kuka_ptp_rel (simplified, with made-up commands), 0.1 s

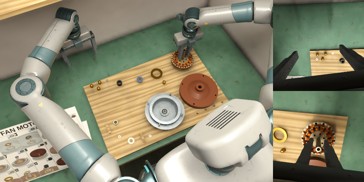R joints 99 45 -115 102 -87 70 -121, 605 -282 93, 0 0 -100, -7 -100 0, 32. L joints 94 26 -96 67 95 -87 47, 747 200 178, 0 0 -100, 10 -99 0, 128. Torso joints 761. Base. Camera 21 214 1128, 42 -16 -89, -41 -91 -3

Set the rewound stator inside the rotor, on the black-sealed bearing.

R: GRIP(0.1)
